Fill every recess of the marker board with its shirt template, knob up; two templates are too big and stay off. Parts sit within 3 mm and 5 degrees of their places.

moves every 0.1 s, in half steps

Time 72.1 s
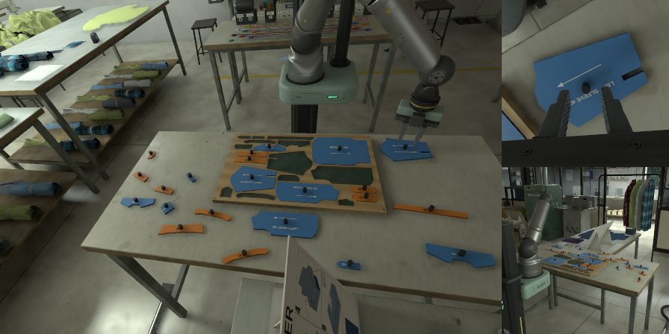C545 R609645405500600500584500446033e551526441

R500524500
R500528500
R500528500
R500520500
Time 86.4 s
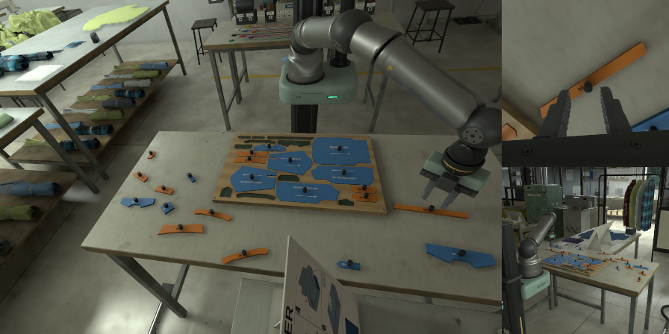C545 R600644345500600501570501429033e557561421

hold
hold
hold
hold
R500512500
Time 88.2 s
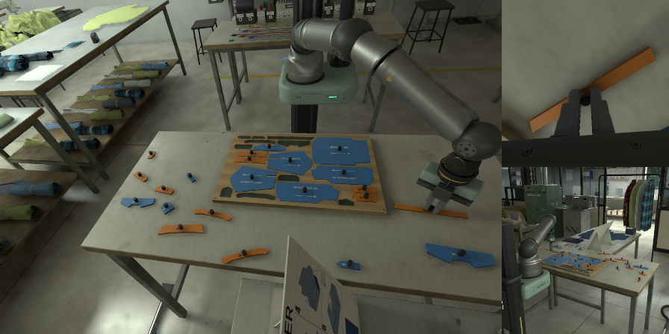C545 R601652345500600500571500430011e558566420

R497488503500502500500
R493472507500508500500
R482456519500520500500
R467450535500534500500e458428521
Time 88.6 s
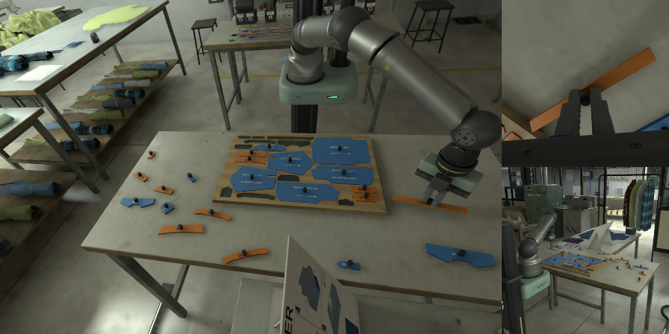C545 R598645348500600500563500422011e555559421

R448454552500554500500
R434468567500570500500
R427484577500578500500
R424494580501580499500
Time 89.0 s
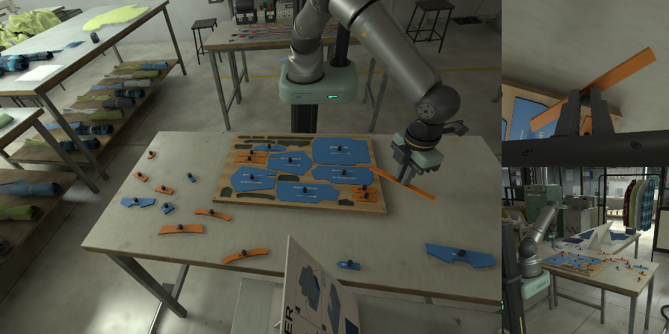C545 R583639363500600499514499401011e544539430

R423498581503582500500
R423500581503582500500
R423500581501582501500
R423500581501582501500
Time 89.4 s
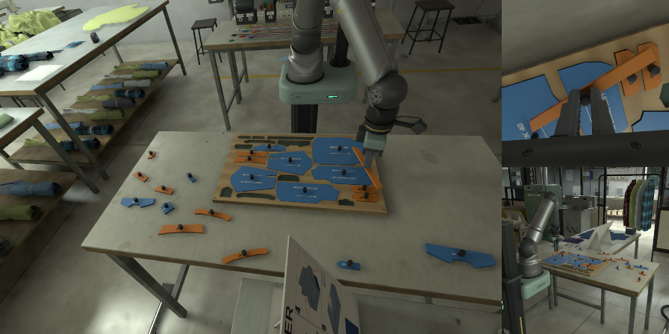C545 R568639379500600500461500408011e539523443

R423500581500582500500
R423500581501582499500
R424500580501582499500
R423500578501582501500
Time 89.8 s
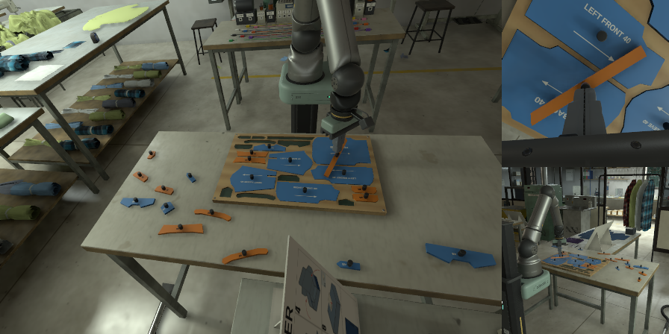C545 R551639396501600500414500449000e537513455

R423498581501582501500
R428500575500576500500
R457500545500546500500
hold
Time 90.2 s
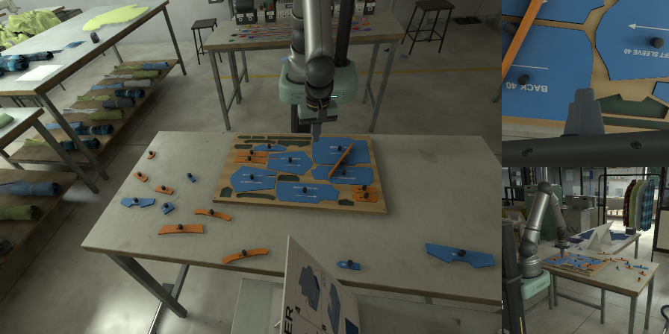C545 R537639411500600499400500499000e536507465

hold
R510498493500508500533
R521498481500518500500
R543496461500530500500
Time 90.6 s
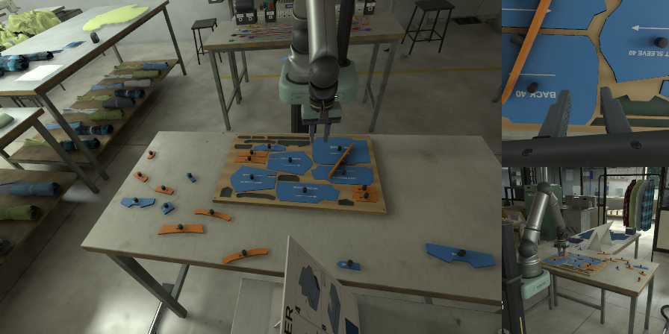C545 R540639408500600499400500509033e538508464

R561496445500544500500
R568498438501550501500
R565498440501548499500
R548498455500536500500
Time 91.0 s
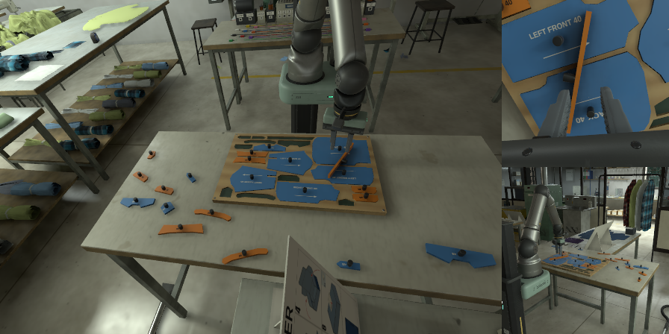C545 R554638395500600500410500543033e547512457

R529500472500522500500
R515500487500510500500
hold
hold
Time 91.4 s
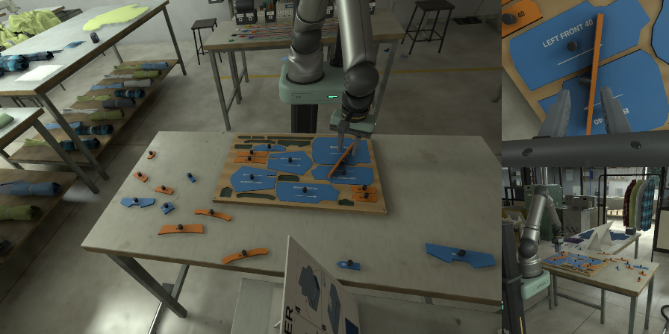C545 R557638393500600501413499550033e550514455

R500500500499500499500
R500500500
hold
hold
R500500500503496500500
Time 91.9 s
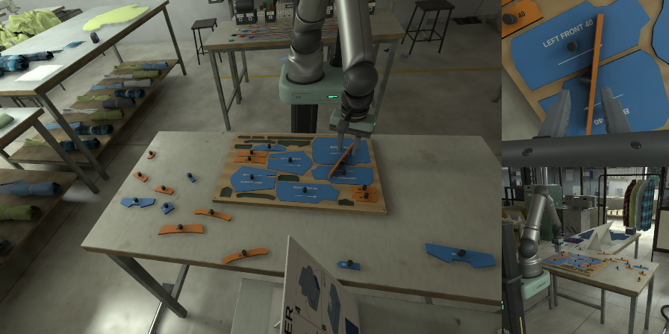C545 R557638393500600500413500550033e549513455

R501500499506490497500
R503502497511480494500
R503500497518470492500
R504502496527460492500
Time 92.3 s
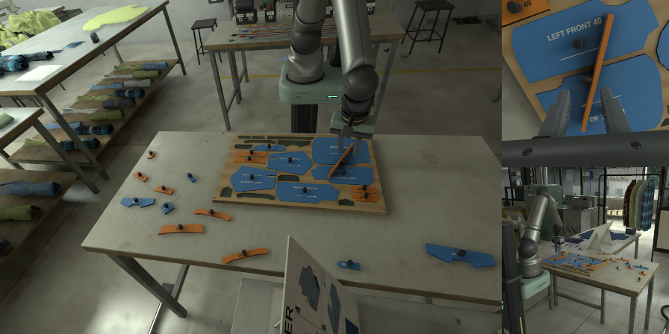C545 R558638392503600509407500536033e547516451

R506502494532450492500
R506504494537444493500
R506504494537444496500
R507506493538444500500
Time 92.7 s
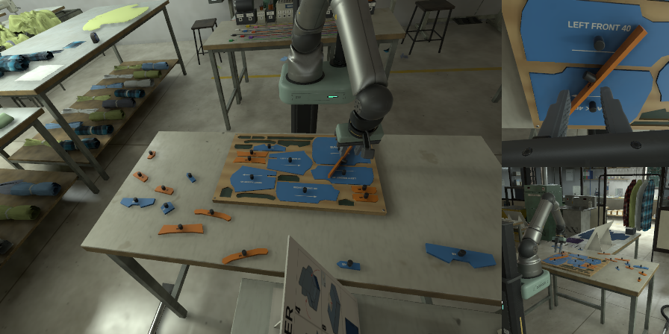C545 R559638391499594535400500497033e545527440

R507508493538442506500
R508508494537442510500
R507508496536442515500
R506510494532444519500
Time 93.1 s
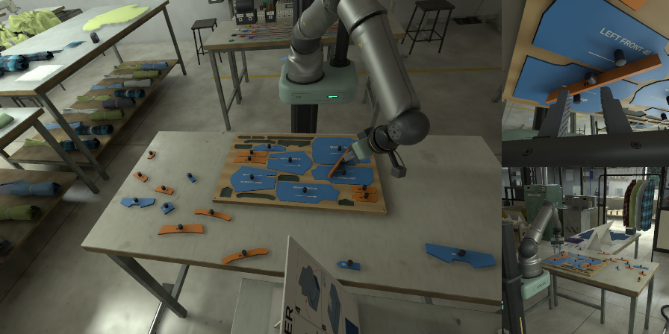C545 R560640390472579554411500454033e553542429

R506510494527448521500
R506506497523456519500
R504506498517464517500
R503506497512476511500
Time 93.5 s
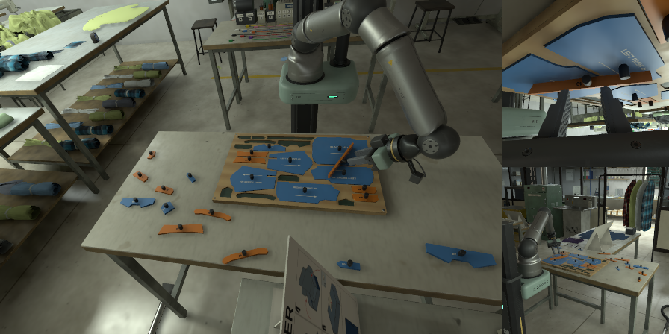C545 R561642389444564553432500427033e565552426

R501502499506486508500
hold
R501500501
R500502500500500500500
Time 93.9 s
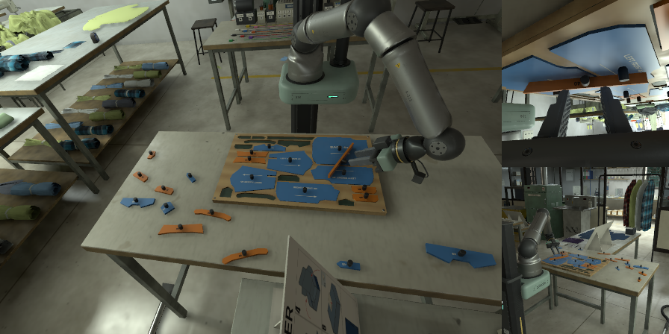C545 R561642389438560550437500423033e567554426

hold
hold
R493506504
R488512510
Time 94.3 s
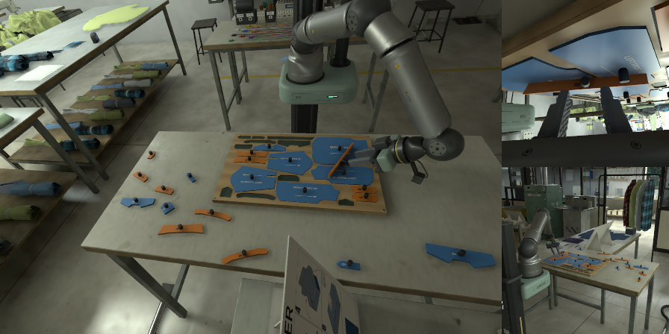C545 R561643389438560550437500422033e567554426

R483514512
R483514515
R485514513
R488512510
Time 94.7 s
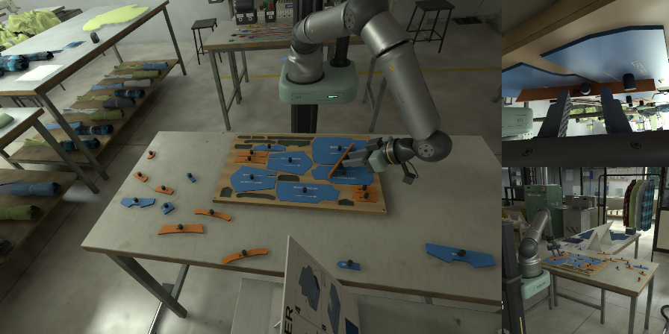C545 R557646392438560550437500422033e565553426

R492508506
R494504503
hold
hold
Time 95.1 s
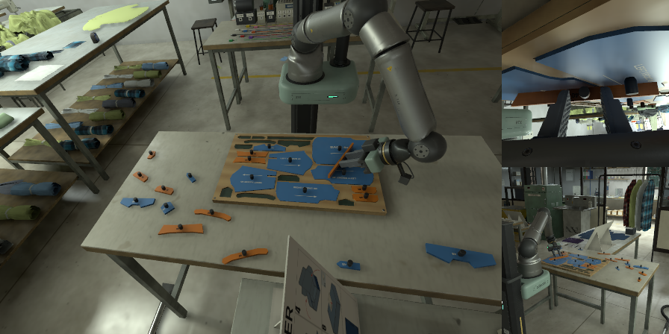C545 R556647393438560550437500423033e565552426

R500500500500500500467
hold
hold
hold
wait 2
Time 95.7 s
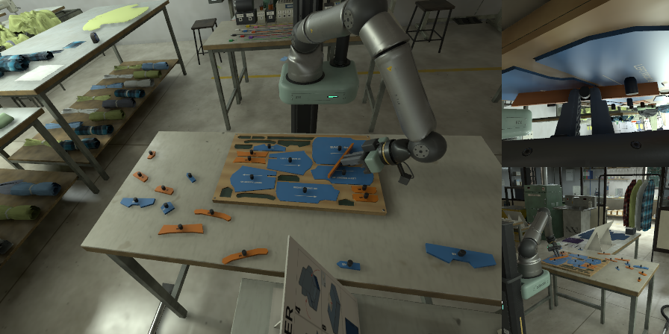C545 R556647393438560550437500423010e565552426

R500492500499500499500
R500486500498500496500
R500486500494500492500
R500490500488500486500
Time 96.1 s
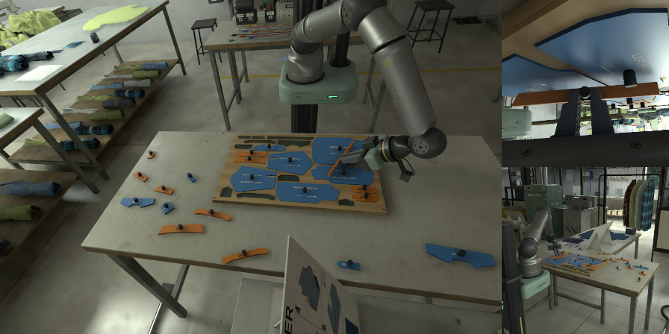C545 R556645393439562550437500422010e563549427

R499490501482500478500
R499492501475500471500
R499494501472500465500
R499494501468500461500
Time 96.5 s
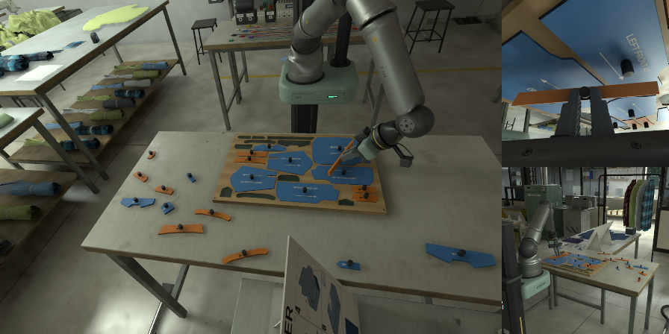C545 R556643393455581537437500422010e555535434

R499496501466500460500
R499496501466500460500
R499500501469500460500
R499500501468500458500
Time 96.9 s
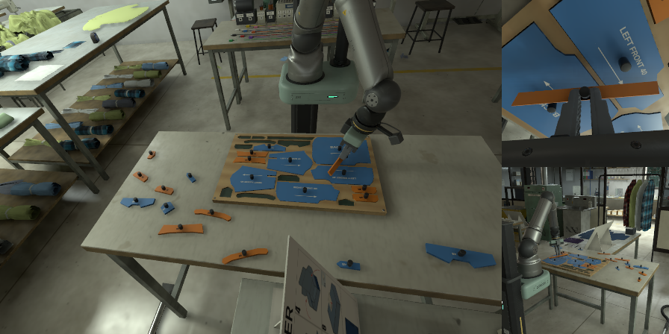C545 R555643393482597514437500422010e543521445

R497502500468500458500
R496504502466500460500
R497506503466500460500
R497504503468500458500
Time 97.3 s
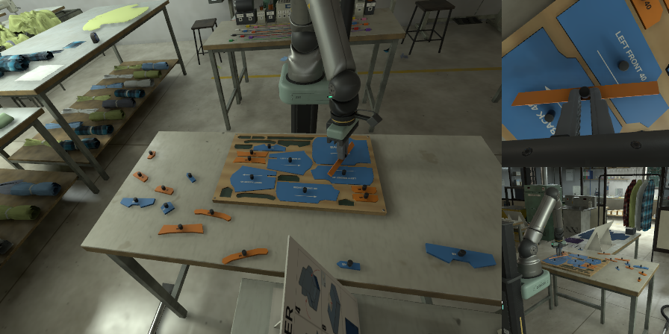C545 R555644394513599489437500422010e527515454

R496506502469500460500
R496508502471500464500
R499506501475500468500
R500504500478500474500
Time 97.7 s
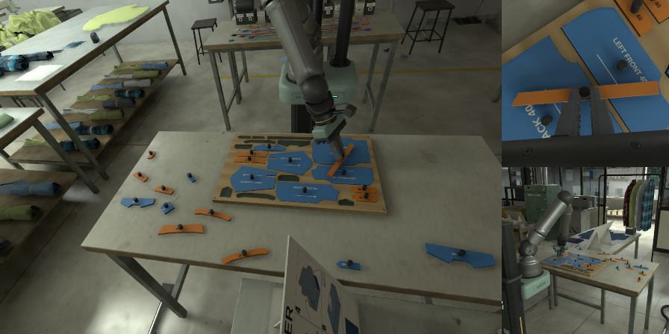C545 R554645395538587469437500422010e502522459

R499504499484500482500
R500504500491500489500
hold
hold
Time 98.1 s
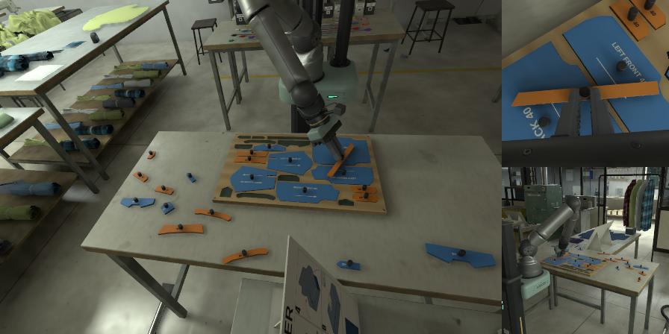C545 R554645394546581462437500423010e490529461

hold
R500504500
R500506500
R500506500
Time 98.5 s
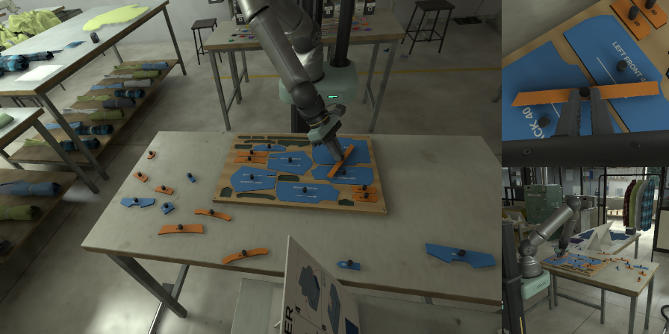C545 R554646394546581462437500423010e490529461

R500506500500500500523
hold
hold
hold
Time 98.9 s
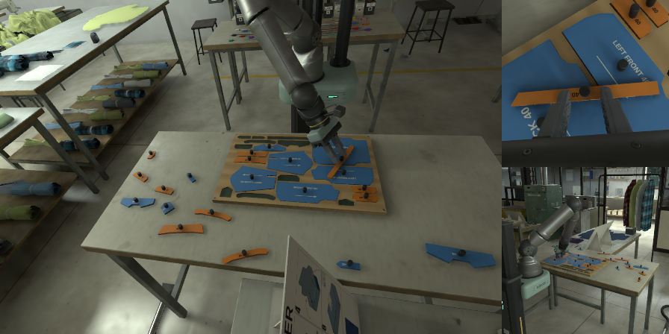C545 R554647394546581462437500423033e490529460

hold
R500498500504500504500
R500498500510500510500
R503496500517500519500
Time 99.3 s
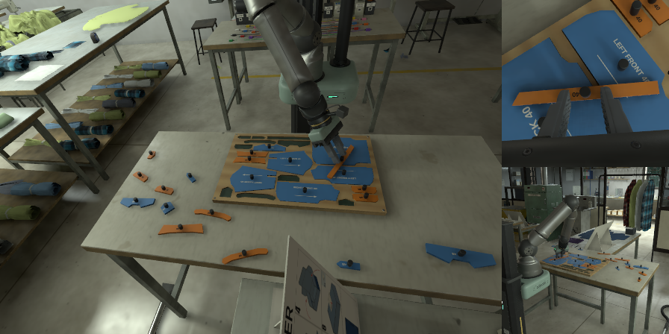C545 R554647395541585467437501423033e494527459

R501496499525500529500
R504494498529498536500
R503494497531500540500
R501494496529500539500
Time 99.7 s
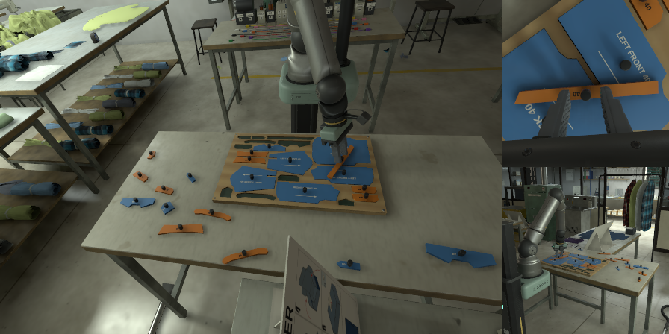C545 R555646394517598487437500422033e522517454

R501494496528500535500e584500475
R499496499520500525500
R500498500512500517500
R500500500506500508500
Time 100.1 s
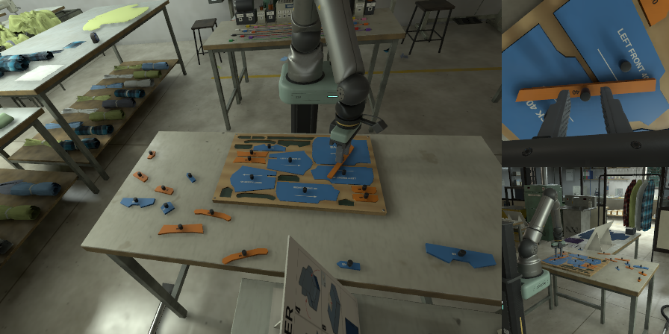C545 R555645394501600499437500422033e535517450

hold
hold
hold
R501504501
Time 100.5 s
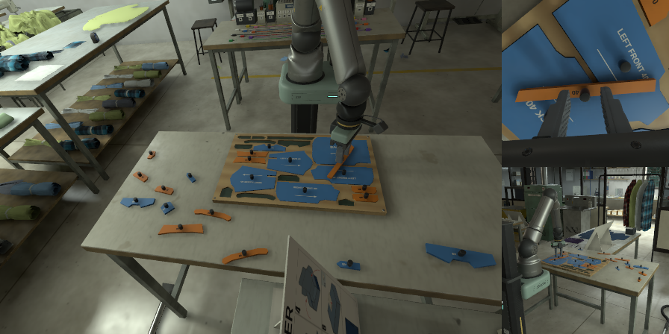C545 R555645394500600500437500422033e536517450

R500508503
R499510501
R500508500
R500506500
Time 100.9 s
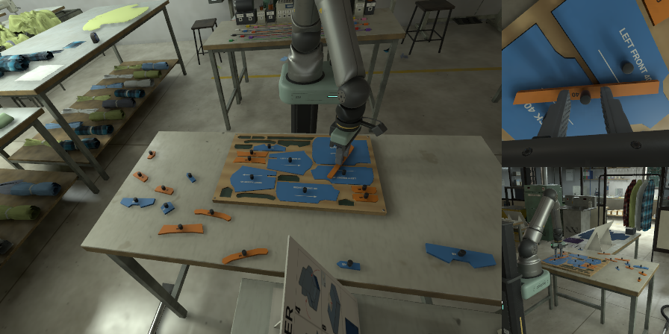C545 R555647394500600500437500422033e536518449

R500504500
hold
hold
R500500500500500500467
hold
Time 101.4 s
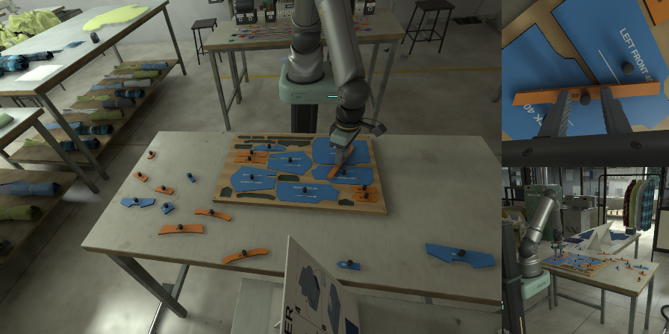C545 R555647394500600500437500422024e536518448

hold
hold
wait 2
R497492503500502500500
R493480507500506500500
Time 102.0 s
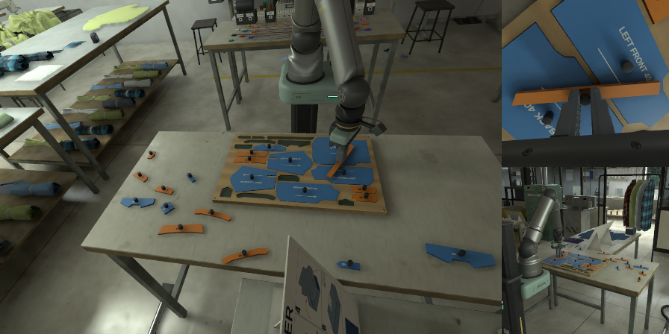C545 R554646394500600500436500423010e536518449

R479470522500518500500
R460466539500534500500
R439472561500550500500
R424482577501564501500
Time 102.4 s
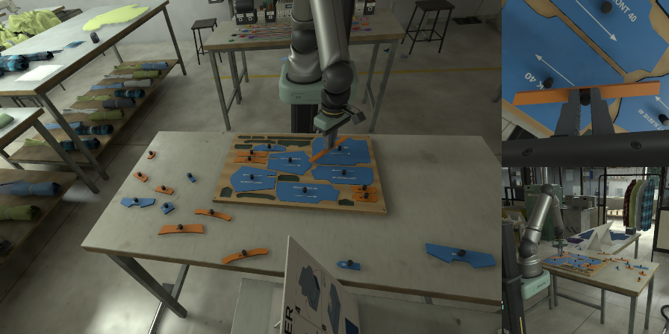C545 R544640405500600499416500446010e535511459

R414492587501572501500
R412498590501574499500
R416504586501570499500
R424512577501562501500
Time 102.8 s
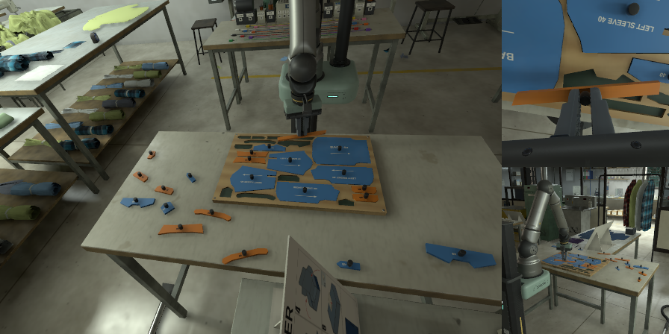C545 R525640424501600500400501497010e531505470

R443520559501548501500
R463526539500532500500
R479526519500516500500
R492520506
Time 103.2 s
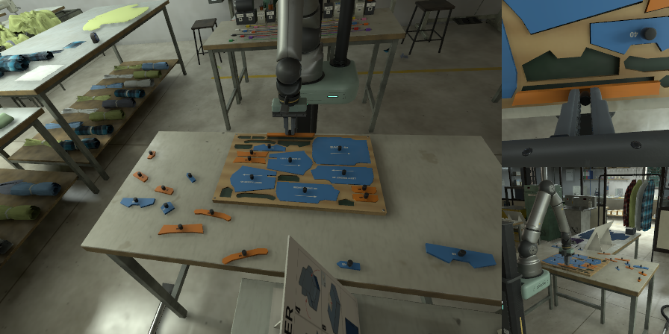C545 R518645431500600500402500518010e528505471

R500512500
hold
hold
hold
R500504500500502500500
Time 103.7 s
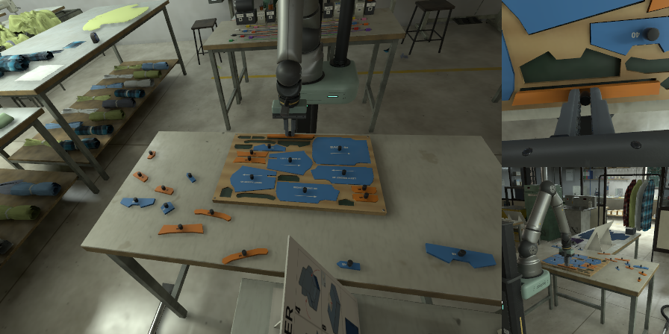C545 R518646431500600500402500518010e528506469

R500510500
R500512500
R500510500
R500506500
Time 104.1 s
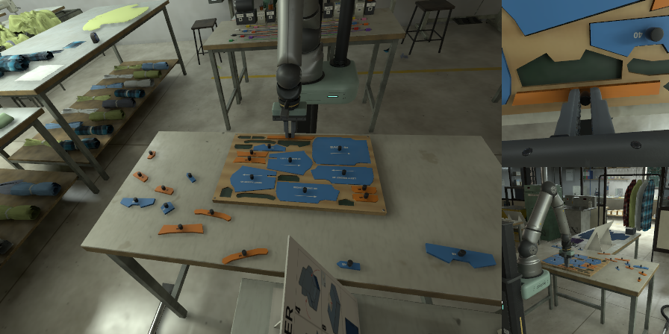C545 R518648431500600500402500519010e527507467

R500504500
hold
hold
R500502500500500500523
hold
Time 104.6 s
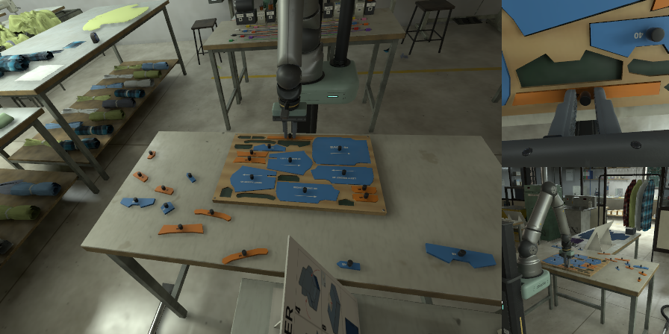C545 R518649431500600500402500519032e527507467

hold
hold
R500498500
R500490500
R497480500
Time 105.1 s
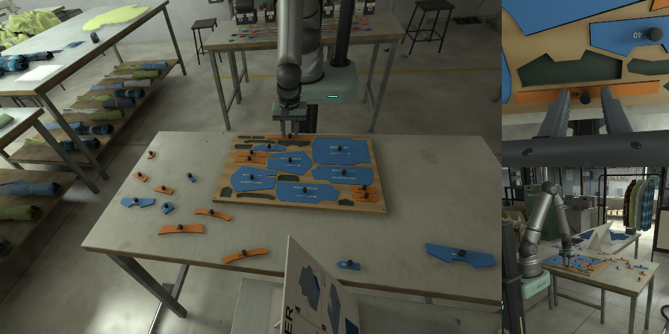C545 R518647431500600500402500519033e528507467

R487468496500496500500
R471464489500494500500
R447472477500488500500
R423484468500482500500
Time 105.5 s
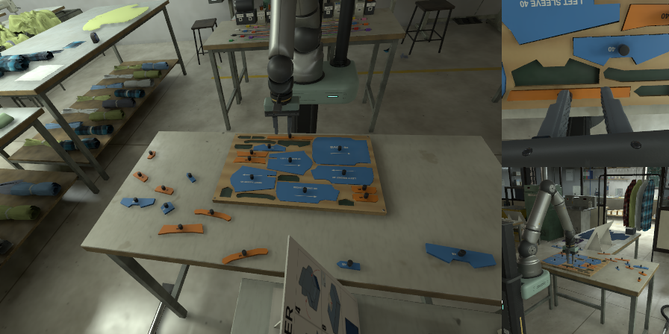C545 R509641427500600500401500511033e526505472

R399492459500478500500
R386498455500474500500
R380500452500472500500
R379500451501472501500
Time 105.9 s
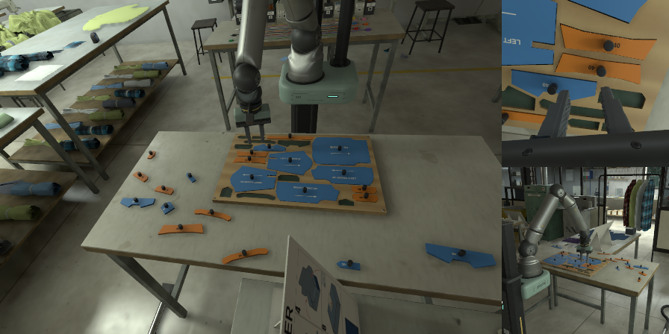C545 R484640417501600500400501492033e513510468

R379500451500474503500
R379502451499474501500
R380500452500472500500
R380500452500472500500
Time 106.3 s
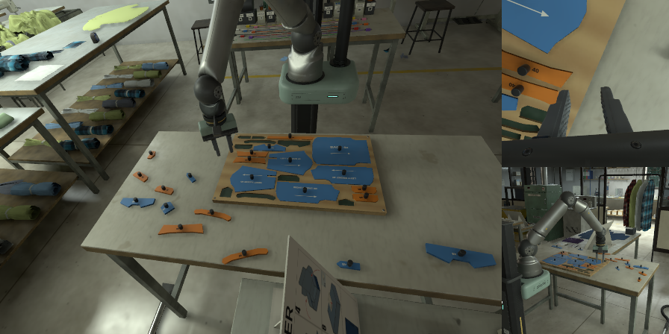C545 R457640406501600501404501471033e497521464

R380504452499474501500
R386508455499476501500
R403512460499478501500
R423516468499482501500
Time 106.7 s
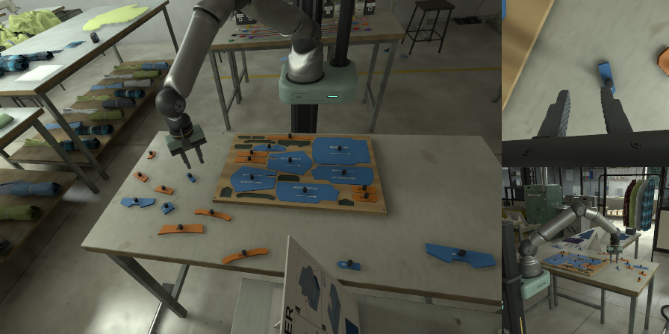C545 R434642397500600501411501454033e484537459

R453516480499490501500
R477512489499494501500
R491506495
hold
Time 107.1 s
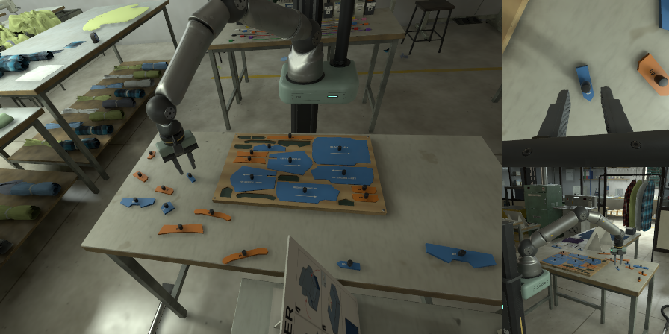C545 R429644395500600500413500450033e480543457

hold
hold
R500512500
R500524500
R500530500
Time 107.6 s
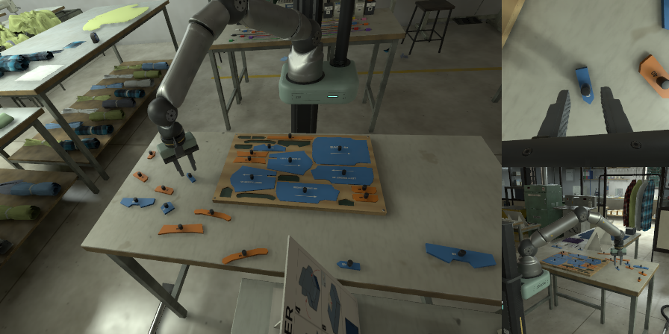C545 R429647395500600500413500451033e479545456

R500528500
R500520500
R500514500
hold
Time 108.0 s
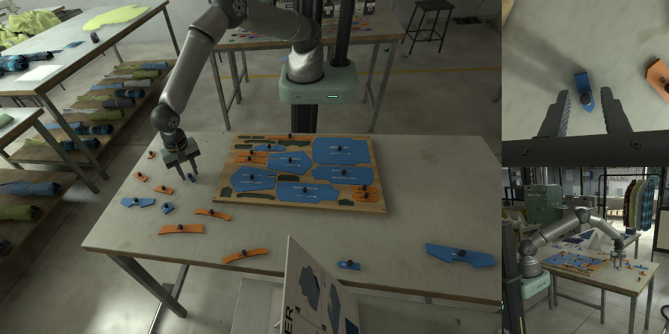C545 R429652395500600500413500451033e478547455

hold
R500498500500500500467
R500500500
hold
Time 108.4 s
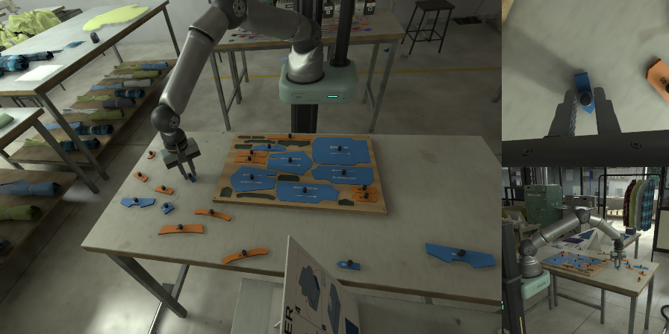C545 R429652395500600500413500451019e478547455

hold
hold
hold
R501488501500502500500
R506472503500508500500
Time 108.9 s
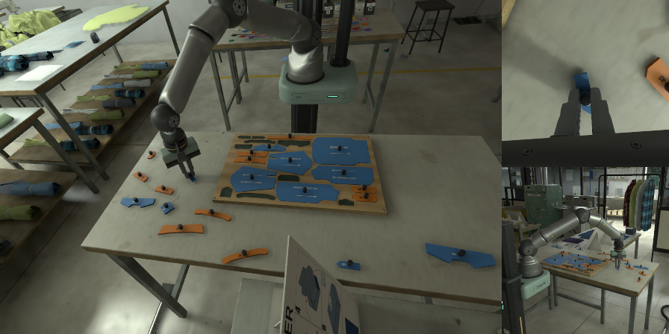C545 R429650395500600500412500452011e479546456

R517456511500520500500
R530450520500534500500
R547454531500552500500
R560468541501568499500
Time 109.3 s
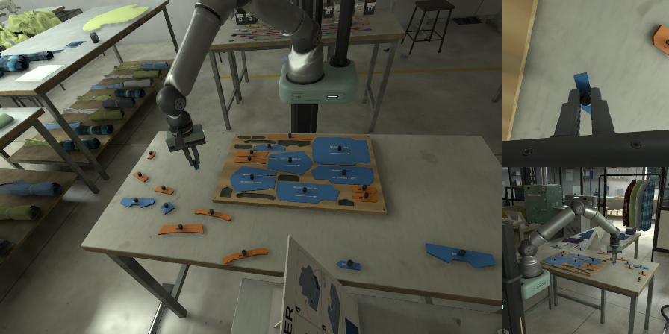C545 R438640400499600500402499482011e485535459

R568484548501578499500
R569496549501580499500
R570500548500582500500
R570500548500582500500
